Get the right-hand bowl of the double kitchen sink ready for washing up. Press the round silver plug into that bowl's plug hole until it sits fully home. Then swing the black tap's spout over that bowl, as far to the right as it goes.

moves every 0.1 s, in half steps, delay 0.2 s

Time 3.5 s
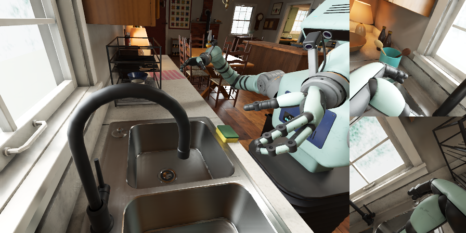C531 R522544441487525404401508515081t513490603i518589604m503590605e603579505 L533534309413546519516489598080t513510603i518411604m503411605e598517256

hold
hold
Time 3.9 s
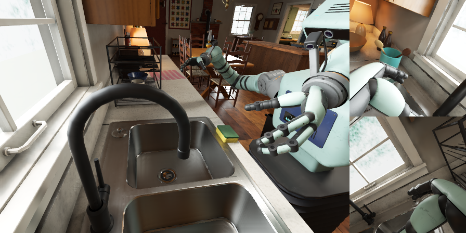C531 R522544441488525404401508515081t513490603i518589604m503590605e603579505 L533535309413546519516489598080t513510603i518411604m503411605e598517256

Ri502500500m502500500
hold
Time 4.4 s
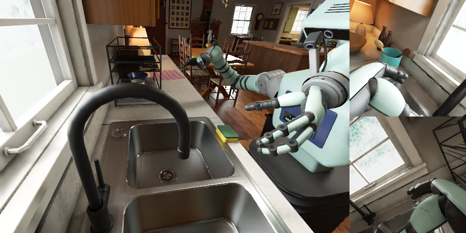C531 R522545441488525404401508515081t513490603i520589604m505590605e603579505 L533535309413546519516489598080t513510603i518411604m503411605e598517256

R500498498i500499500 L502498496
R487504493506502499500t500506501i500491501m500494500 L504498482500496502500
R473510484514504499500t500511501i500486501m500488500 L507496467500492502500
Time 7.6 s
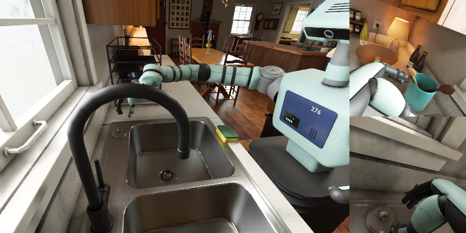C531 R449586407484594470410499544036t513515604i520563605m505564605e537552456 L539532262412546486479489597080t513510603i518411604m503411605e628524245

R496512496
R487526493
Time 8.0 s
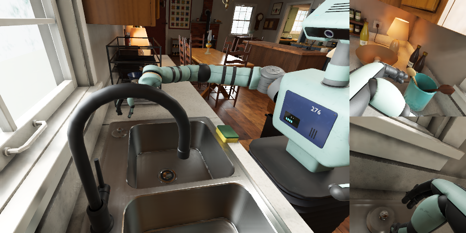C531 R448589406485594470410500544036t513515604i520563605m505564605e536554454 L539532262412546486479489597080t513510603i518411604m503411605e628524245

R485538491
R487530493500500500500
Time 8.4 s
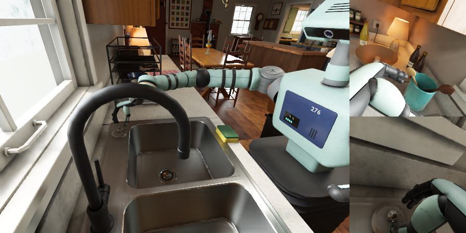C531 R444598404485594470410500544036t513515604i520563605m505564605e535558448 L539532262412546486479489597080t513510603i518411604m503411605e628524245

R499520494
R499518494
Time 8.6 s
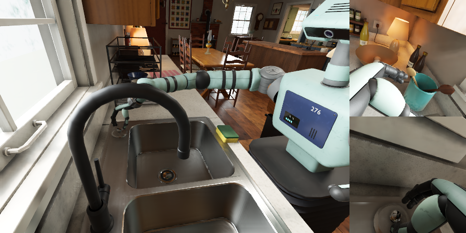C531 R443601403485594470410500544036t513515604i520563605m505564605e535559446 L539532262412546486479489597080t513510603i518411604m503411605e628524245

R500508498
hold
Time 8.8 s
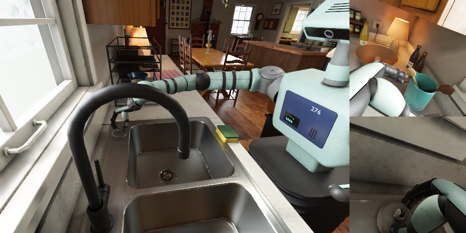C531 R442603402485594470410500544036t513515604i520563605m505564605e535561445 L539532262412546486479489597080t513510603i518411604m503411605e628524245

hold
Rt500503500i500498500m500497500
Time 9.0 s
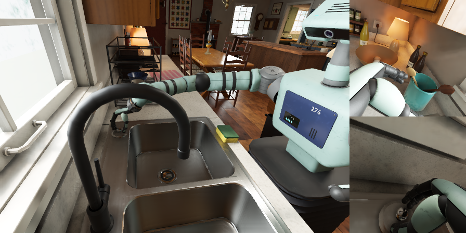C531 R442603402485594470410500544036t513515604i520563605m505564605e535561444 L539532262412546486479489597080t513510603i518411604m503411605e628524245

Rt500505500i500496500m500495500
R502498502t500505500i500496500m500495500
Rt500505500i500496500m500495500
Rt500504500i500496500m500495500
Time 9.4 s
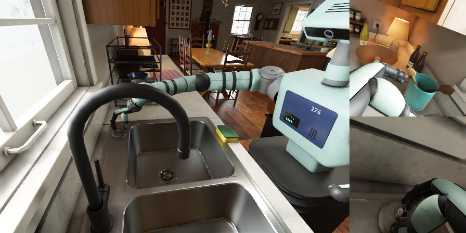C531 R442603402485594470410500544030t513518605i520561605m505560605e535561444 L539532262412546486479489597080t513510603i518411604m503411605e628524245

Rt500504500i500496500m500495500
Rt500504500i500496500m500495500
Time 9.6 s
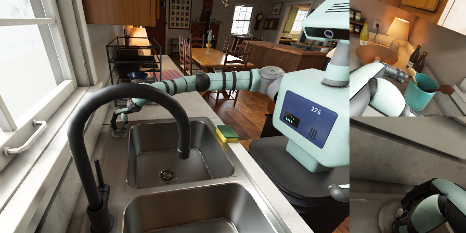C531 R442604402485594470410500544025t513520605i520559605m505558605e535561444 L539532262412546486479489597080t513510603i518411604m503411605e628524245

Rt500505500i500496500m500495500
Rt500505500i500496500m500495500
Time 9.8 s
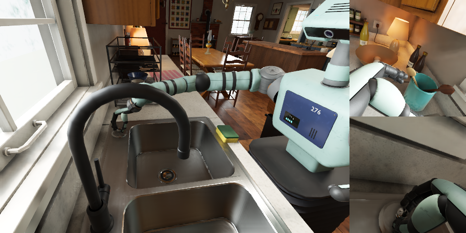C531 R442604402485594470410500544021t513522605i520556605m505555605e535561444 L539532262412546486479489597080t513510603i518411604m503411605e628524245

Rt499500500i500496500m500499500
Rt500502499i501500500m500498499
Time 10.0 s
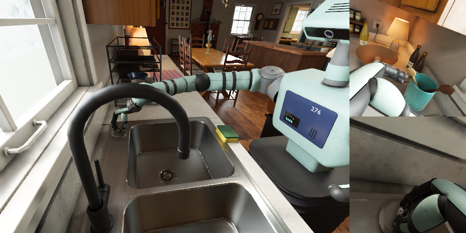C531 R442604402485594470410500544016t513524605i520553605m505552606e535561444 L539532262412546486479489597080t513510603i518411604m503411605e628524245

Rt500507498i500499499m500497498
Rt501512497i499497499m500495498
Rt501513497i499495499m500494498
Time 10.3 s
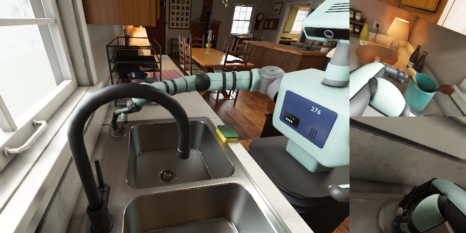C531 R442604402485594470410500544016t513524605i520553605m505552606e535561444 L539532262412546486479489597080t513510603i518411604m503411605e628524245

R504494502
R504478502i499494498
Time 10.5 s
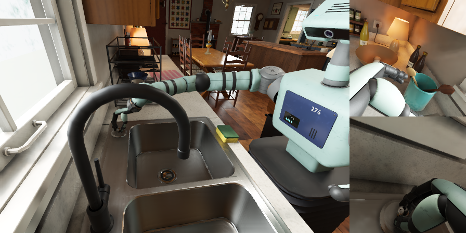C531 R442604402485594470410500544014t513526604i520554605m505551606e535561444 L539532262412546486479489597080t513510603i518411604m503411605e628524245

R508462499
R516454497
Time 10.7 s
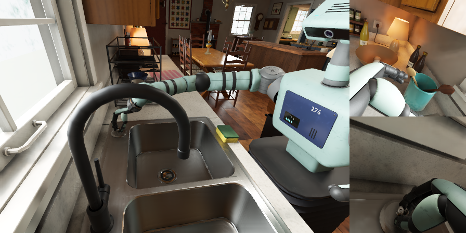C531 R442602402485594470410500544013t513526605i520553605m506551606e535560445 L539532262412546486479489597080t513510603i518411604m503411605e628525245

R522452496
R537460491500504500500
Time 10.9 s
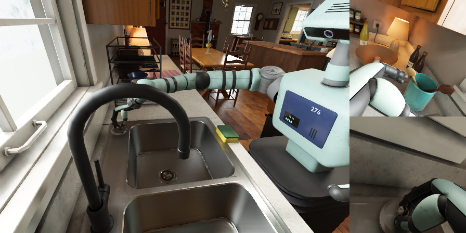C531 R444597402485594470410500544013t513526605i520553605m506551606e535557446 L539532262412546486479489597080t513510603i518411604m503411605e628524245

R555472483500510500500e504466526
R574486476500512500500e507464530
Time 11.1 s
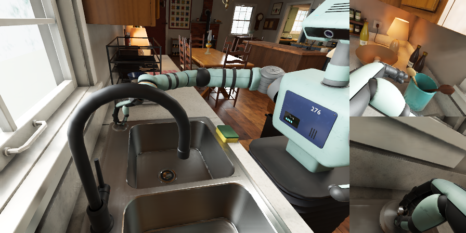C531 R447593401484594470411500545013t513526605i520553605m506551606e535555449 L539532262412546486479489597080t513510603i518411604m503411605e628524245

R590498472500514498500e508464525
R596504470500514498500e507460515 L504496502
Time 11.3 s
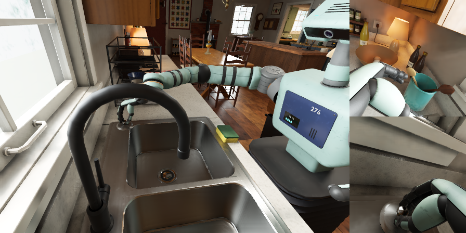C531 R455592398482594471413499550013t513526605i520553605m506551606e536551453 L539532262412546486479489597080t513510603i518411604m503411605e628525245

R596508468500514498500e504460504
R596522470500516496500e499466488
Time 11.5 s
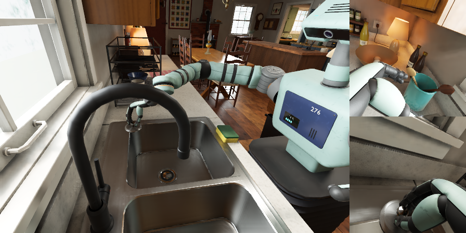C531 R465592395480594471416499554013t513526605i520553605m506551606e537546456 L539532262412546486479489597080t513510603i518411604m503411605e628525245

R590534470500516496500e496470478
R580550473500510498500e493478468
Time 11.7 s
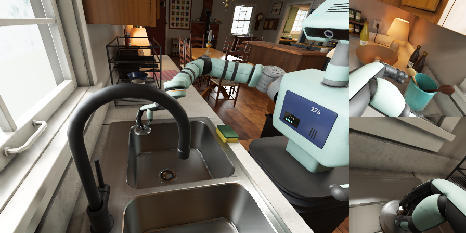C531 R476595391479594472419499559013t513526605i520553605m506551606e537542455 L540532262412546486479489597080t513510603i518411604m503411605e628525245

R570566478500506498500e491494467
R555576483e489506461
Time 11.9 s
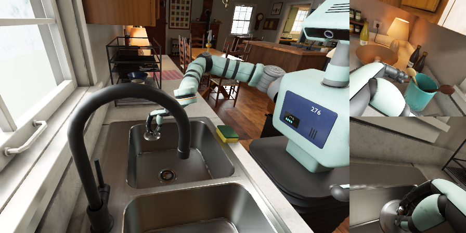C531 R484600388478594473422500563013t513526605i520553605m506551606e537539453 L540532262412546486479489597080t513510603i518411604m503411605e628525245

R543584488e488510459
R534580493e491516463
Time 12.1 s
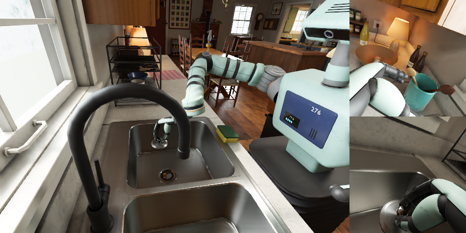C531 R491609386478594473423500564013t513526605i520553605m506551606e536539449 L540532262412546486479489597080t513510603i518411604m503411605e628525245

R526568494e491520465
R518552496e493516466
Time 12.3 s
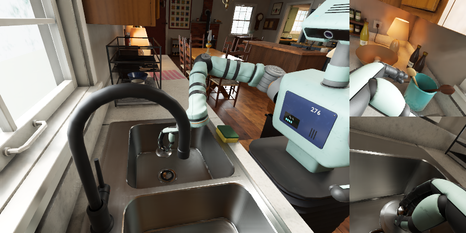C531 R494619385478594473423500564013t513526605i520553605m506551606e535541445 L539532262412546486479489597080t513510603i518411604m503411605e628525245

R512538499e496508472
R506516501
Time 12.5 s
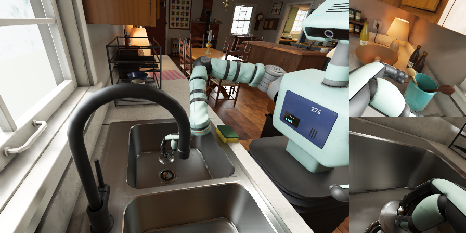C531 R496625384478594473423500564013t513526605i520553605m506551606e534543441 L540532262412546486479489597080t513510603i518411604m503411605e628525245

hold
hold
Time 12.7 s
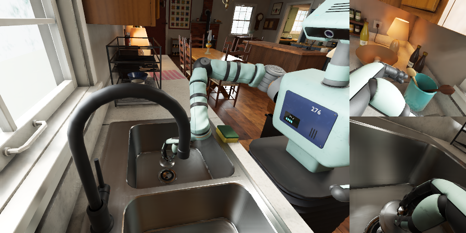C531 R497628384478594473423500564013t513526605i520553605m506551606e534543439 L540532262412546486479489597080t513510603i518411604m503411605e628524245

R502496502
R502500502
R502516500
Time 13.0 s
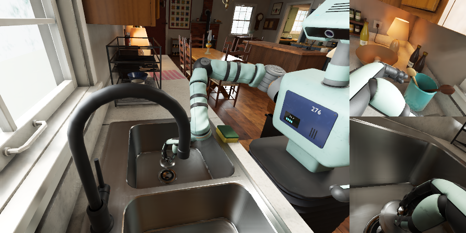C531 R497628384479594473423501564013t513526605i520553605m506551606e534543439 L540532262412546486479489597080t513510603i518411604m503411605e628524245

R502534498
R504546496502500502500
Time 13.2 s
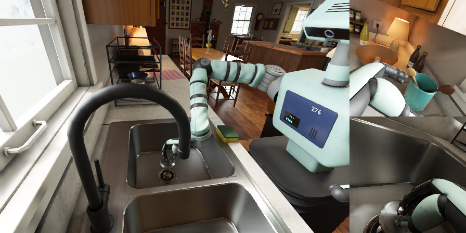C531 R497630384479594473423501564013t513526605i520553605m506551606e533544439 L540532262412546486479489597080t513510603i518411604m503411605e628524245

R504552496e497530466
R502548498e497526470
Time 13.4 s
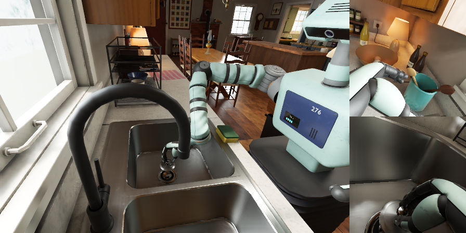C531 R497635383478594474423500564013t513526605i520553605m506551606e533548436 L540532262412546486479489597080t513510603i518411604m503411605e628524245

R502538500e499528484
R502528502
